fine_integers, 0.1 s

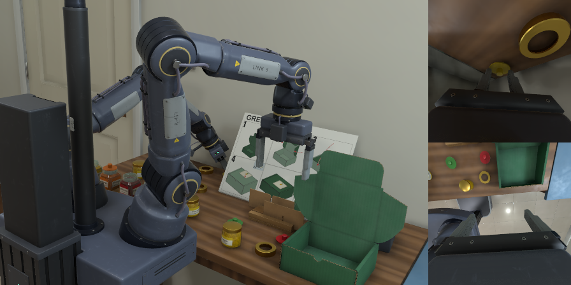R 230 -399 292, 0 0 -100, 0 -100 0, 110. L 705 59 26, 37 -38 -85, 71 71 0, 36. Base. Camera -708 -857 686, 78 54 -31, 58 -81 4
23014,-39900,29232,-31409,21,16,11000,70451,5949,2613,9972,24127,-2876,3616,0,0,0

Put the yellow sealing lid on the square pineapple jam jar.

23013,-39895,29232,-31414,20,3,11000,70459,5951,2621,9967,24115,-2875,1025,0,3,-1
